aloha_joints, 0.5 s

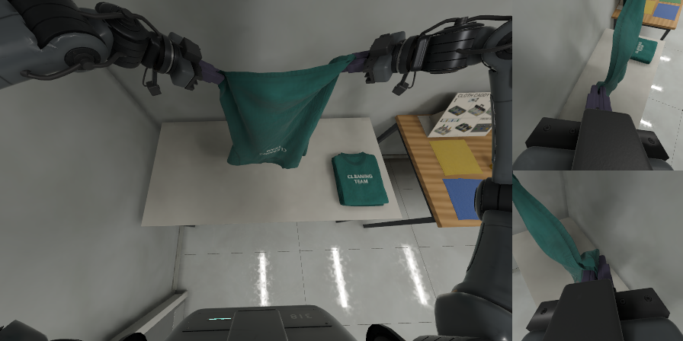R joints 69 51 -38 87 -71 2 48, 658 -259 747, 57 60 -56, 82 -48 32, 7. L joints 128 39 -125 98 -26 23 87, 616 91 752, 38 -62 -69, -93 -28 -25, 3. Torso joints 777. Base. Camera 216 -2 1084, 36 -1 -93, -3 -100 0
[2.241, 0.681, -2.185, 1.703, -0.451, 0.399, 1.510, 0.03, 1.200, 0.898, -0.659, 1.513, -1.231, 0.029, 0.843, 0.08, 0.777, 0.000, 0.000, 0.000]

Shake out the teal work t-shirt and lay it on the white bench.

[2.268, 0.600, -2.174, 1.778, -0.486, 0.182, 1.518, 0.01, 1.285, 0.902, -0.738, 1.407, -1.253, 0.020, 0.571, 0.05, 0.777, 0.000, 0.000, 0.000]
